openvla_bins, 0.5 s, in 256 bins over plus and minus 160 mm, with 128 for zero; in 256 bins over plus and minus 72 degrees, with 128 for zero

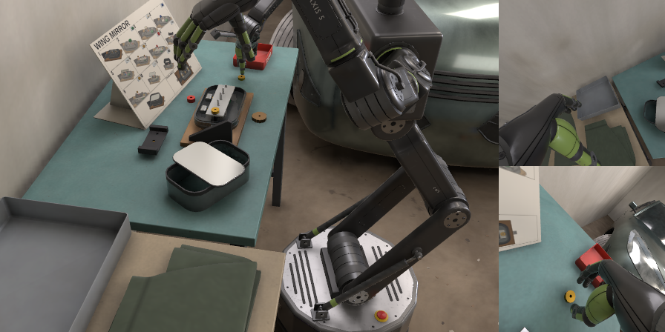R -26 -350 1878, 0 77 63, -4 -63 77, 38, tips 15 20 124, 24 74 125, 6 74 125, -9 40 66, -22 39 59. L -57 -191 923, -1 77 63, 100 -5 7, 96, tips 15 12 123, 21 -106 124, 4 -106 125, -13 -107 122, -28 -104 102. Base. Camera 1791, 1 -77 -63

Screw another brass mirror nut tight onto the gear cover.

128 130 129 128 128 128 103 128 128 128 128 128 128 128 128 128 128 128 128 128 128 128 128 128 128 128 128 128 255 128 128 128 128 128 128 128 128 128 128 128 128 128 128 128 128 128 128
